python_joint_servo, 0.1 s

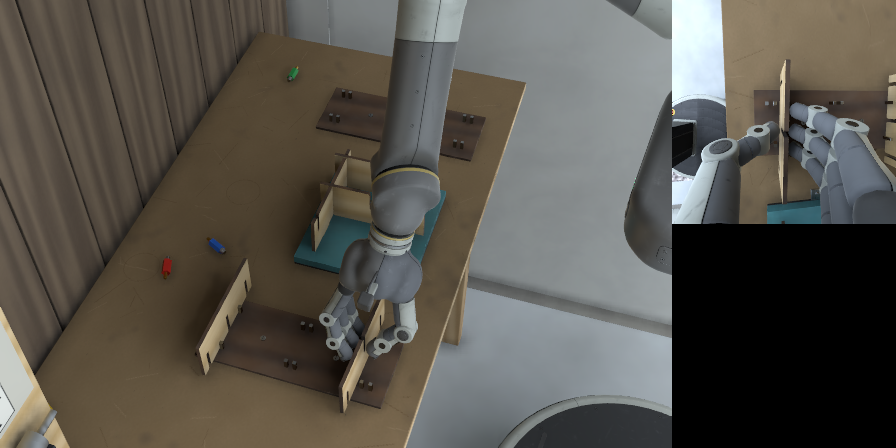R joints -4 56 18 121 -17 -6 30, 467 234 928, 9 31 -95, 99 4 10, 11, tips 0 -18 176, 30 16 178, 0 16 178, -30 16 178. Torso joints 996. Base. Camera 131 965 2083, 30 -59 -74, -91 -42 -3
arm.servo_j([-0.070, 0.977, 0.310, 2.113, -0.289, -0.105, 0.516])
arm.gripper.move(0.011)
arm.move_thumb(0.000, -0.018, 0.176)
arm.move_index(0.030, 0.016, 0.178)
arm.move_middle(0.000, 0.016, 0.178)
arm.move_ring(-0.030, 0.016, 0.178)
torso.move(0.996)
base.move(0.000, 0.000, 0.000)

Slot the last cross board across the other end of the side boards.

arm.servo_j([-0.074, 0.977, 0.307, 2.114, -0.286, -0.109, 0.518])
arm.gripper.move(0.004)
arm.move_thumb(0.000, -0.014, 0.176)
arm.move_index(0.030, 0.012, 0.178)
arm.move_middle(0.000, 0.012, 0.178)
arm.move_ring(-0.030, 0.012, 0.178)
